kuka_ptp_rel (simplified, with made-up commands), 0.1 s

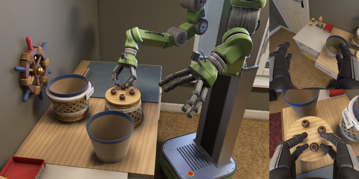R joints -15 -22 87 44 47 -89 84, 583 26 984, 44 48 -76, 74 -68 0, 33, tips 19 -25 146, 18 24 146, -18 24 146, -18 -24 146. L joints 44 -10 90 53 69 -110 95, 560 471 1176, 79 0 -62, 0 -100 0, 126, tips 18 74 147, 18 -74 147, -18 -74 147, -18 74 147. Torso joints 720. Base. Camera 933 1034 1613, -32 -79 -53, -93 37 2

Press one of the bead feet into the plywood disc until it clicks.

R: PTP_REL {A1 0.15, A2 0.13, A3 0.59, A4 -0.12, A5 0.33, A6 -0.77, A7 0.39}
R: GRIP(35.7)
